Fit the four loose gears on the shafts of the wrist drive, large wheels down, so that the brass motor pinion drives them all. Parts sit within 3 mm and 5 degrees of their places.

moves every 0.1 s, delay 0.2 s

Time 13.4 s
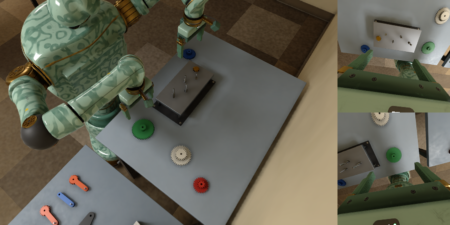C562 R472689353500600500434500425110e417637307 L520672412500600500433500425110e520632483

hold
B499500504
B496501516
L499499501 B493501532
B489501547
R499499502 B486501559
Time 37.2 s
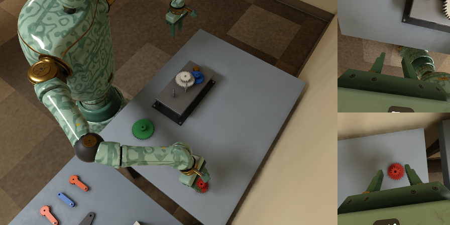C562 R533735292546585475451500413060e438670308 L508707471500600500436500423046e481651538

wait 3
R500503500
R501508500500499500500
R501515500
R500520500500499500500
R500521499
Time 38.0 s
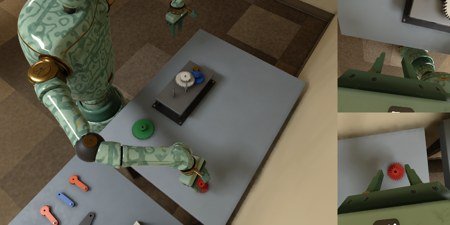C562 R533737292546585475452500412060e439672309 L508707471500600500436500423046e481651538

R499519499
R500514500
R499510501
R500504500
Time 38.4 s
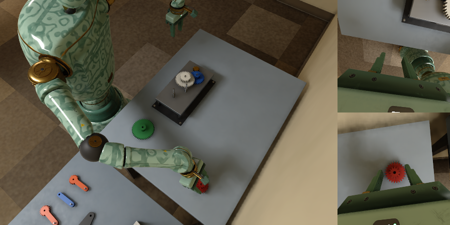C562 R533746292546585475452500412060e440676310 L508707471500600500436500423046e481651538

hold
hold
hold
hold
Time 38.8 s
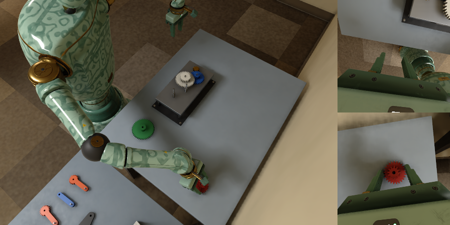C562 R533748292546585475453500412060e440677310 L508707471500600500436500423046e481651538

hold
R499500500
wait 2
R499499500
hold
R499499500500499500460
R500499500500499500460
R500499500500500500461
hold
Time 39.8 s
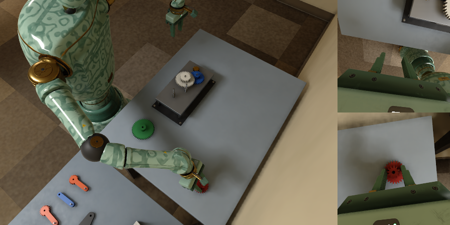C562 R533748292546585476453500412032e440677310 L508707471500600500436500423046e481651538

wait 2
R499493500
R499486501
R499474506
R498466514500501500500
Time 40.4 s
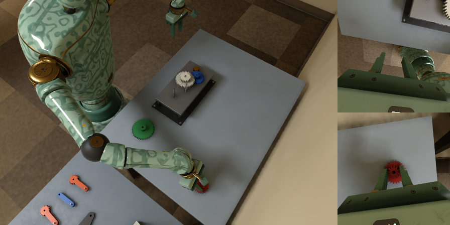C562 R533746292546585475453500412032e439675310 L508707471500600500436500423046e481651538

R496466528500503500500
R494472541500504500500
R494476548500505500500
R494476550500505500500
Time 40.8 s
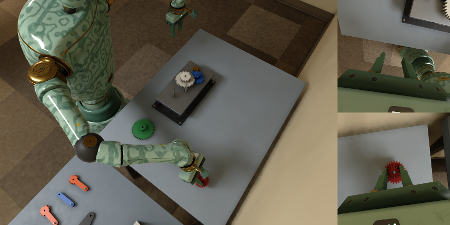C562 R532734300546585474451500413032e438667308 L508707471500600500436500423046e481651538

R493477550500504501500
R493476550500504501500
R493476549500505500500
R494477549500505500500
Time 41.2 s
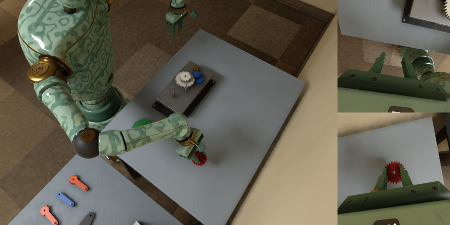C562 R530725320544585471445500416032e441660310 L508707471500600500436500423046e481651538

R494477550501505501500e517487518
R493478550501504501500
R493479551500504500500
R493482551500505500500
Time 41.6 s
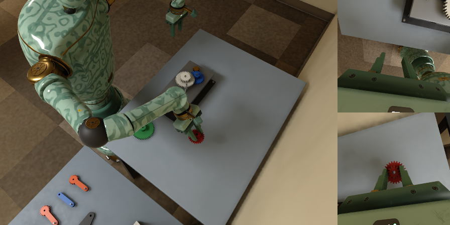C562 R527715340542585469439500420032e447654317 L508707471500600500436500423046e481651538

R493487552500505500500
R493492553500504501500
R493496554500504500500
R493498553500505500500
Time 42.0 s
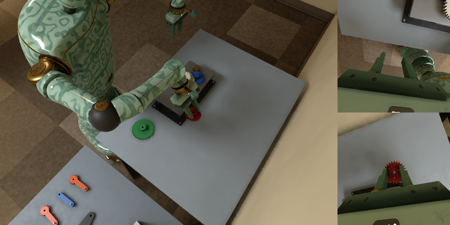C562 R525709361540585465434500425032e456648330 L508707471500600500436500423046e481651538

R492499553500505500500
R493500552501504500500
R493501546501503500500e513504537
R495502537500503500500
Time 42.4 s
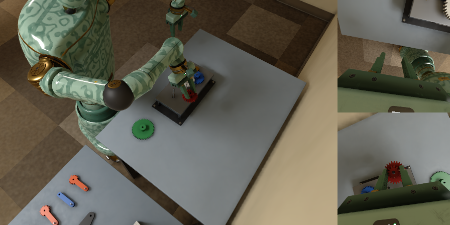C562 R522708384537585463429500429032e464646347 L508707471500600500436500423046e481651538

R496504524500502500500
R497505514
R498503506
hold
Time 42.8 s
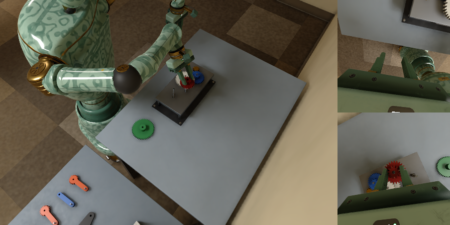C562 R520709397535585461427500432032e466648357 L508707471500600500436500423046e481651538

R500499500500501500500
hold
hold
R500504499
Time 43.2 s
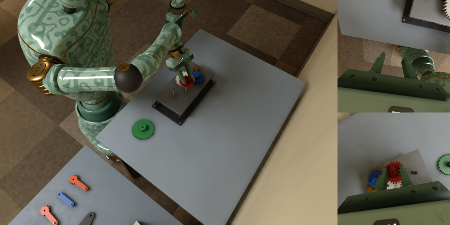C562 R520710398535585461426500433032e467648358 L508707471500600500436500423046e481651538

R500508498500500499500
R500510498
R499510499
R499511500
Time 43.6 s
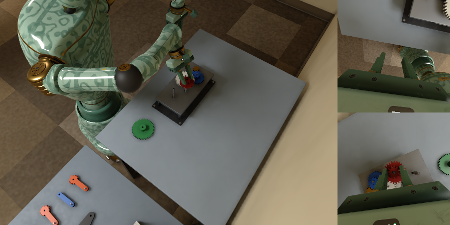C562 R521712398536585461426500433032e467650357 L508707471500600500436500423046e481651538

R500513500
R500514500
R500514500
R500512500
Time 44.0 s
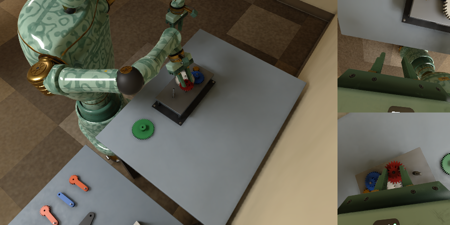C562 R521717398536585461426500433032e468653358 L508707471500600500436500423046e481651538

R500509500
hold
hold
R500501500
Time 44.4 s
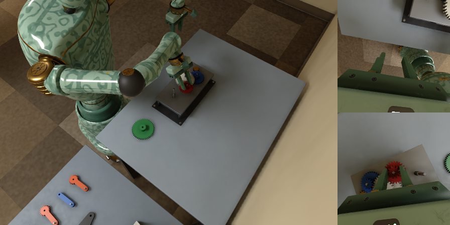C562 R521722398536585461426500433032e468655358 L508707471500600500436500423046e481651538

hold
R500501500499500500514
hold
hold
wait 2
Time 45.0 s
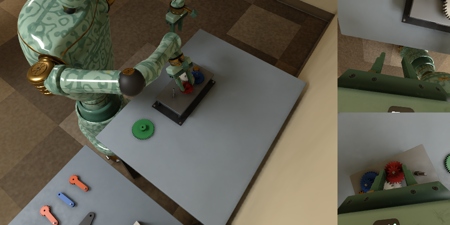C562 R521722398536585460426500433046e468656359 L508707471500600500436500423046e481651538

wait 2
R499493500
R498484499501500500500
R492473494502500501500
R485466488503500503504e492481478
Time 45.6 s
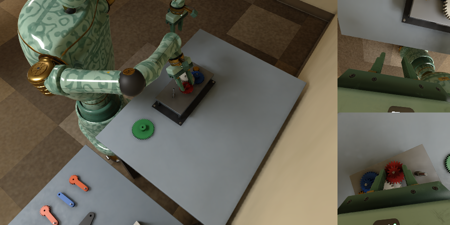C562 R521720398536585461426500433046e468654358 L508707471500600500436500423046e481651538

R472471479505500505500
R462481471508500507500
R456493466509500508500
R455505465509500509500
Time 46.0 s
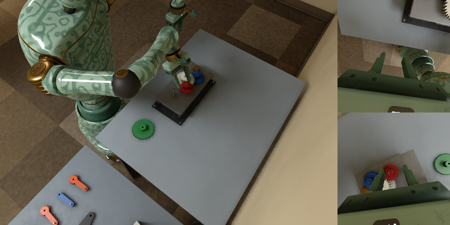C562 R512709392532588466426501433050e462647344 L508707471500600500436500423046e481651538

R457517467509500510500
R459526469509501510503
R461532471509501509500
R461534471509500509500
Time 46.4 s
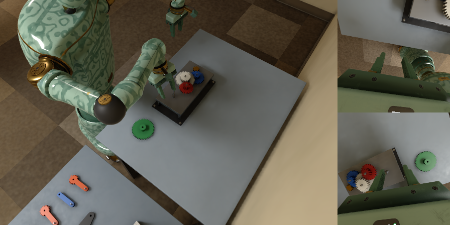C562 R495712378521595479426501432050e452652323 L508707471500600500436500423046e481651538

R461533471508500509500
R462532472508500509500
R467529476507500508500
R472524480506500506500
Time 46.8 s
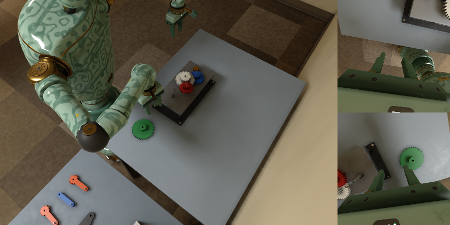C562 R479726366509599491426501433053e437663307 L508707471500600500436500423046e481651538

R480517486505500505500
R487510491
R494504496
R498501499
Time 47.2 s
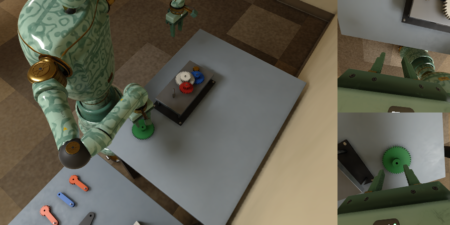C562 R468735359501600500426500433053e427668301 L508707471500600500436500423046e481651538

hold
hold
R500504500
R500509500
R500516499
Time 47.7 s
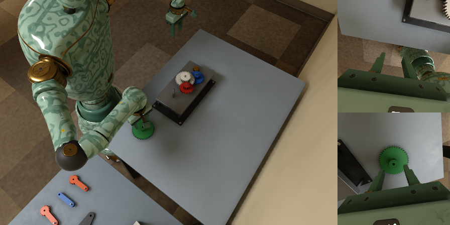C562 R467736358500600500426500433053e426668301 L508707471500600500436500423046e481651538

R501521499501500500500
R500522499
R500519500
R500514500
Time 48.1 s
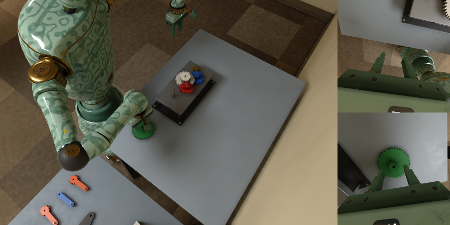C562 R468743358500600500426500433053e427672301 L508707471500600500436500423046e481651538

R500510500
R499505500
hold
hold
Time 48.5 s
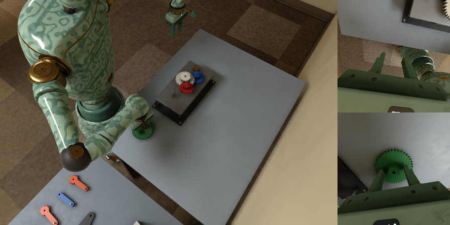C562 R468749358500600500426500433053e427674301 L508707471500600500436500423046e481651538

hold
R500499500500500500460
R500499500500500500460
R500500500500500500460
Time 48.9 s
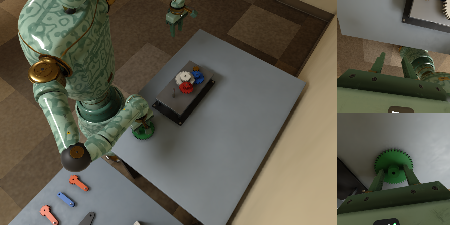C562 R468749358500600500426500433038e427674301 L508707471500600500436500423046e481651538

R500500500500500500472
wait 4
R499494500
R500487501
R502476502
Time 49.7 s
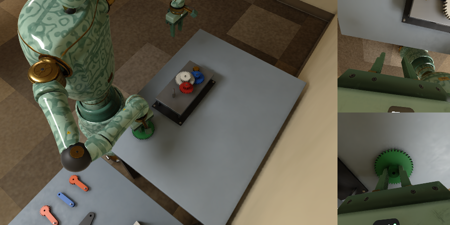C562 R468749358500600500426500433028e427674301 L508707471500600500436500423046e481651538

R504466505
R512460512500501500500
R519459519
R524460522
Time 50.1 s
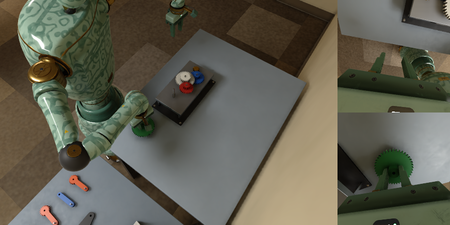C562 R469738359500600500426501433028e429668302 L508707471500600500436500423046e481651538

R525461523500501500500
R525461523
R525462523500501500500
R527464525
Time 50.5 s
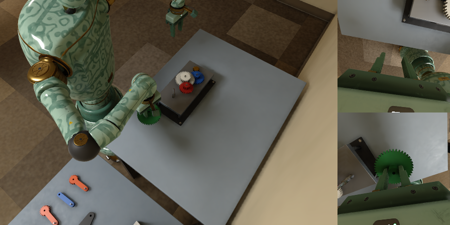C562 R479722368500600500425500434028e440660310 L508707471500600500436500423046e481651538

R529468528500501500500
R532478530e526490531
R533487530500501499500e526495534
R530496527e522500531
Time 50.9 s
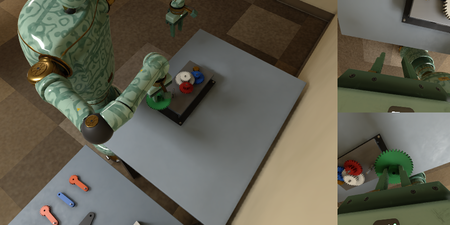C562 R491708379499600500424499435028e451652322 L508707471500600500436500423046e481651538

R525500523
R516504515
R509505508
R504504503
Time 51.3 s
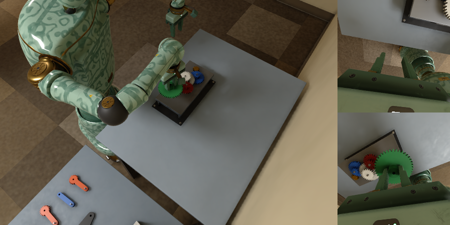C562 R503706389500600500423499436028e459652334 L508707471500600500436500423046e481651538

R501501500500501500500
hold
R499500500
hold
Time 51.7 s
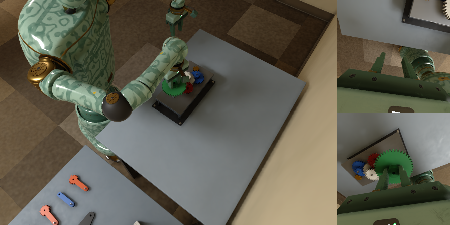C562 R505707391500600500423500436028e460653335 L508707471500600500436500423046e481651538

hold
R499504501
R499509501
R499512501
R499511500
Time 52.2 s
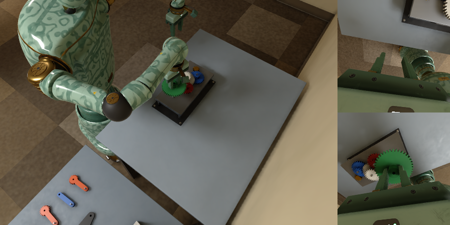C562 R505709391500600500423500436028e460654335 L508707471500600500436500423046e481651538

R499511500
R499512500
R500515500
R500515500
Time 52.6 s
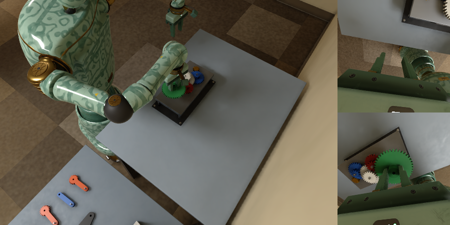C562 R505714391500600500423500436028e460657334 L508707471500600500436500423046e481651538

R499513500
R500509500
R500504500
hold
